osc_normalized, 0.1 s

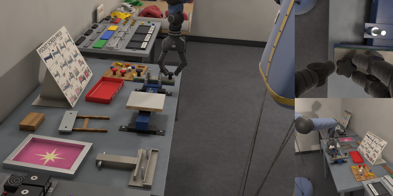R 518 -440 124, 0 1 -100, 100 -3 0, 26, tips 0 -25 176, 15 23 178, -15 24 178. Base. Camera 476 1348 801, 8 -90 -42, -99 -11 5

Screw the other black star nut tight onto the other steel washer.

[0.000, 0.000, 0.000, 0.000, 0.000, 0.000, 0.50, 0.000, 0.000, 0.000, 0.000, 0.010, 0.006, 0.000, 0.011, 0.006, 0.000, 0.000, 0.000]
